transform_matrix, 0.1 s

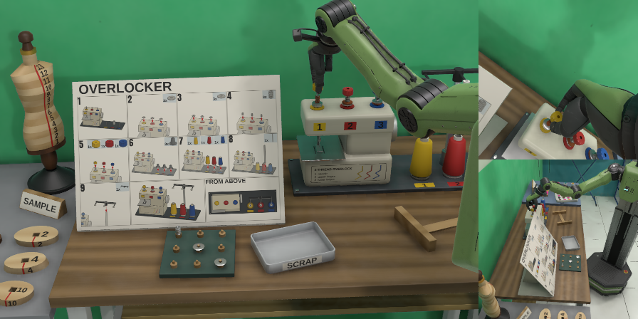R 656 -494 256, 0 0 -100, 65 -76 0, 9, tips 15 30 124, 15 64 125, 7 44 64, -10 42 57. Base. Camera -71 756 856, 54 -69 -48, -80 -60 -3
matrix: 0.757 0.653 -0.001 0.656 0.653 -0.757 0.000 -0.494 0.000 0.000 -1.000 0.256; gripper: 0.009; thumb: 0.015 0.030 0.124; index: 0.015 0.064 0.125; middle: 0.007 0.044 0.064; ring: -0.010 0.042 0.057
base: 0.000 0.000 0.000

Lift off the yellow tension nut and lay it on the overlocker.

matrix: 0.760 0.650 0.000 0.654 0.650 -0.760 0.001 -0.499 0.001 -0.001 -1.000 0.263; gripper: 0.000; thumb: 0.016 0.041 0.121; index: 0.017 0.053 0.122; middle: 0.006 0.044 0.063
